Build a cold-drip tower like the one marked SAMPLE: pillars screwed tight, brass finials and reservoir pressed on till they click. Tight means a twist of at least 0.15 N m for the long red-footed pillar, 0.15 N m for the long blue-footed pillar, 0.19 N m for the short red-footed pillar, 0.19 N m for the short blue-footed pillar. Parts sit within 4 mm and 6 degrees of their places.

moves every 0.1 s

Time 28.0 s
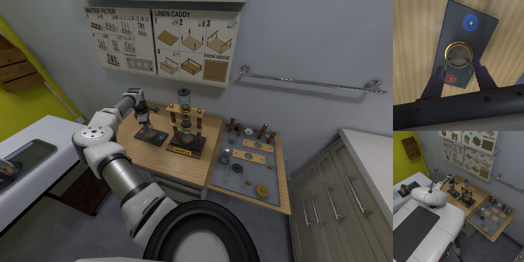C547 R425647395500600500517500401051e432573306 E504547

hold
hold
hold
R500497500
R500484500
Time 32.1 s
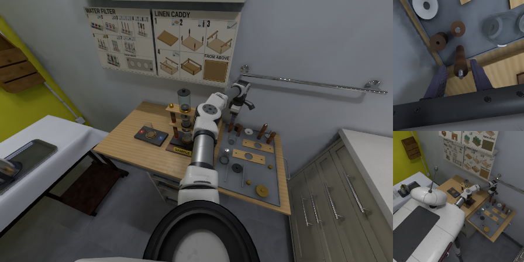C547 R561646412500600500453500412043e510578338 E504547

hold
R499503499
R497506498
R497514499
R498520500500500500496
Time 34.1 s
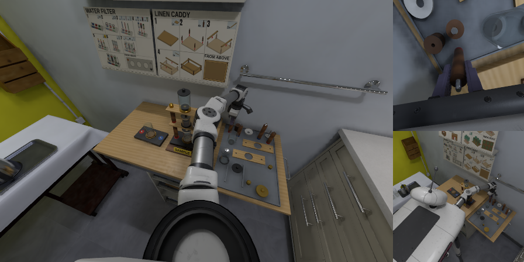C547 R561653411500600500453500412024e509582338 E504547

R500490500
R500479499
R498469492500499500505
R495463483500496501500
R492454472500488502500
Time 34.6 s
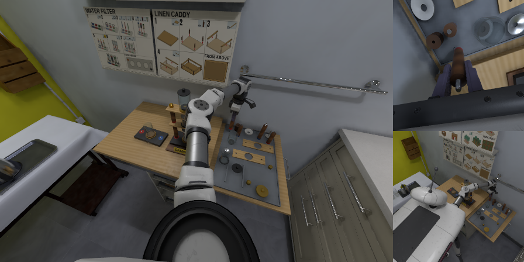C547 R559638406499600501457500410024e502574338 E504547

R489448463500480502500
R485447458500473501500
R481448456499469500500
R477451454498466500500
R473454453498464500500
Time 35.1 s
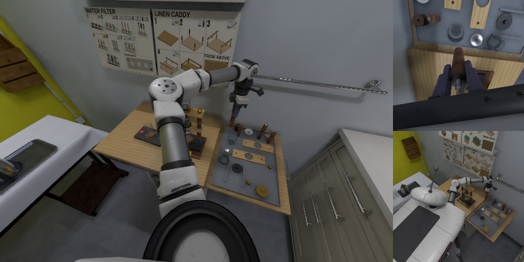C547 R549611383498600501510501401024e479553332 E504547

R467459454499462500500e454475475
R461465455499461499500e449492475
R453473458499460499500e446494469
R447481461499459499500e445497464
R442489464499459499500e445503459
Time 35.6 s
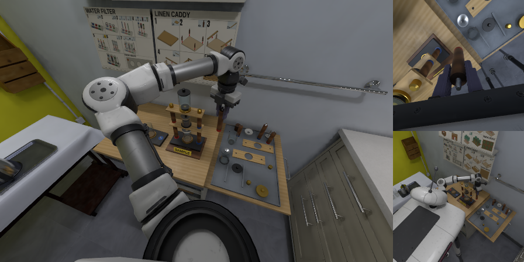C547 R525596361500600500575500434024e451546316 E504547

R438496469500460500500e448501453
R435503474499460500500
R434508478499461500500
R433512483499462500500
R433514488499464500500
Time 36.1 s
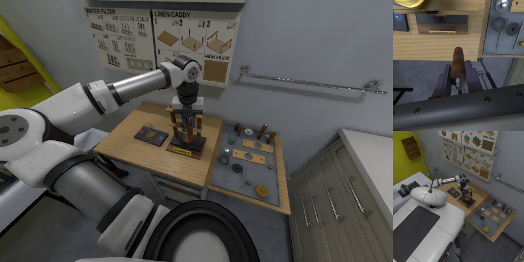C547 R493598349500600500600500493024e427546288 E504547

R433517495500466500500
R434519503500467501500
R436520513500469501500
R438521522500471501500
R441523529500473501500
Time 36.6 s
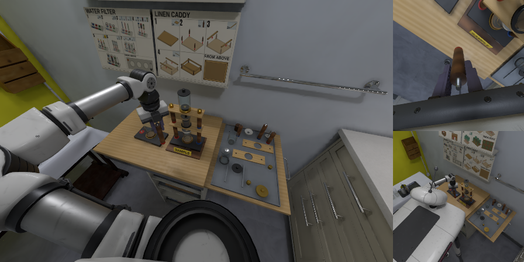C547 R454610355500600500583500556024e419549272 E504547

R444523534500474501500
R446523538501477501500e501519520
R447523540501479501500
R448524542501481501500
R450523543501484501500
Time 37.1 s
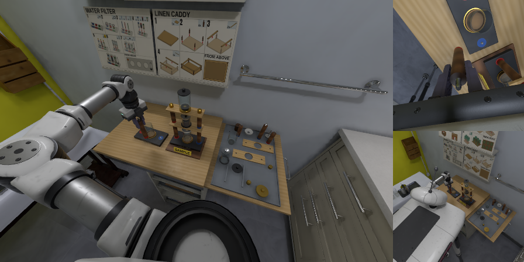C547 R425623375500600500553500585024e420559283 E504547

R453522541501487501500
R458521538500490500500
R468516530500495501500
R479511521501499501500
R489505512
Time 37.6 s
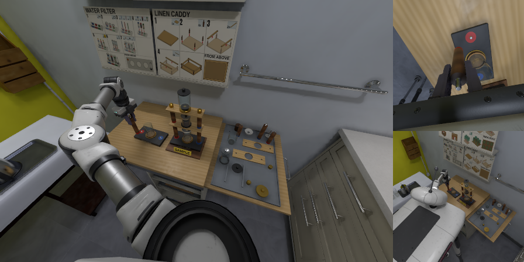C547 R407631390501600500542500591024e430569302 E504547

hold
hold
hold
hold
hold
B504499500
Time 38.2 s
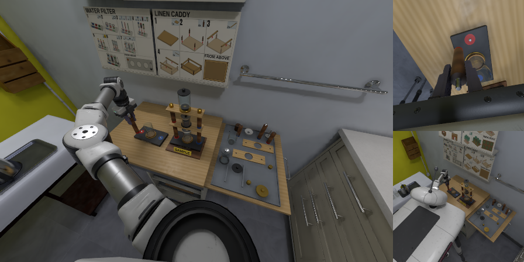C547 R407631391500600500543500590024e431570304 E504547

B514496500
B525493501
B527493501
B518495501
hold
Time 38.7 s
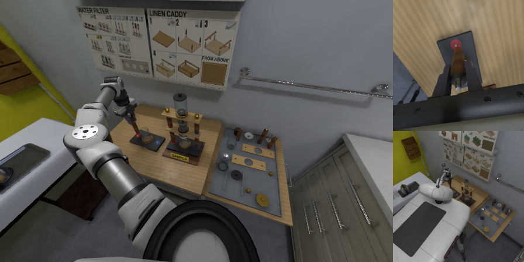C547 R407632391500600499543500590024e430570303 E504547

hold
hold
hold
hold
hold
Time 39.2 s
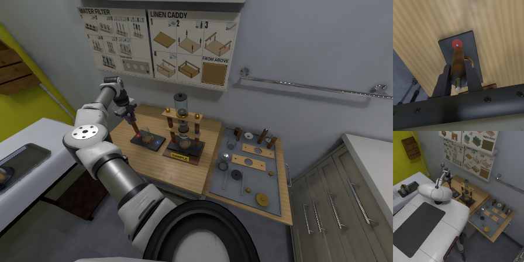C547 R407632391500600500543500590024e431570304 E504547

R499500500
R496506501
R494512502
R495514502
R498514501500500501500
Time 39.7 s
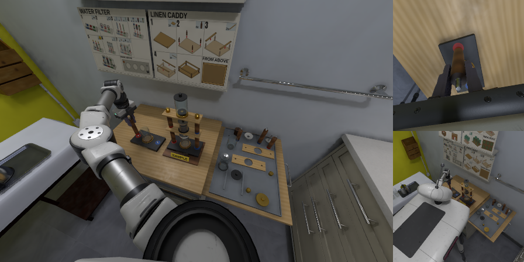C547 R405636392500600500543500590024e432572306 E504547

R500513500
R500512500
R500508500
R500503500
hold
hold
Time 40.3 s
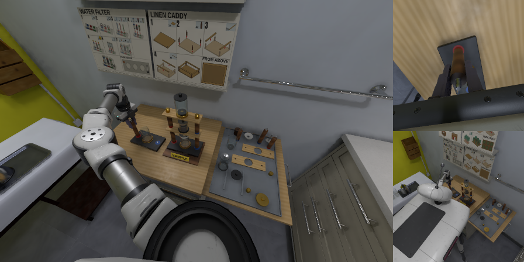C547 R405640392499600500543500590024e432575306 E504547

R500502499500523500500
R500502499500547500500
R500502499500555500500
R500502499500556500500
R500502499500556500500
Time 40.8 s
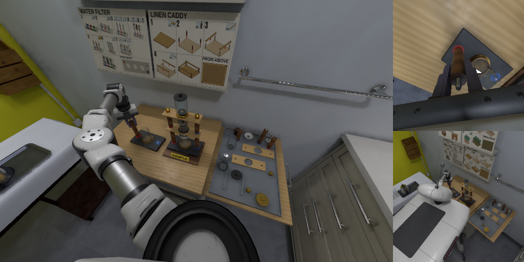C547 R405640392500600500593500537024e432575306 E504547

R500502499500556500500
R500502499500556500500
R499502499500556500500
R499502499500557500500
R499502500500557501500
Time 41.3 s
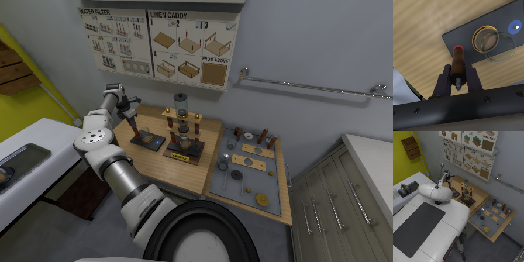C547 R405640392500600500578500438024e432576306 E504547

R499502500500556501500
R499502500500556500500
R499502500500556501500
R499502500500556501500
R499502500500556500500
